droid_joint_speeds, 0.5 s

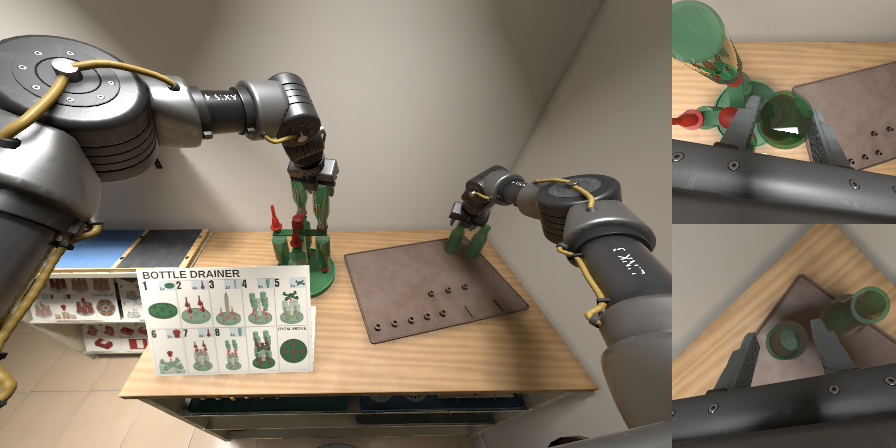R joints 90 38 -124 44 -46 0 -37, 717 -585 145, 39 -31 -87, -61 -79 0, 56. L joints 116 -6 -115 67 -55 11 -33, 683 -55 370, 46 -20 -87, -39 -92 0, 50. Torso joints 856. Base. Head -9 40. Camera 135 -13 711, 75 -12 -65, -15 -99 0

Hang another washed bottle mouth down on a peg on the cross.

[-0.01, -0.02, 0.00, -0.03, 0.00, 0.02, -0.01, 1.00, 0.00, 0.00, 0.00, 0.00, 0.00, 0.00, 0.00, 0.31, 0.000, 0.000, 0.000, 0.000, 0.00, 0.00]
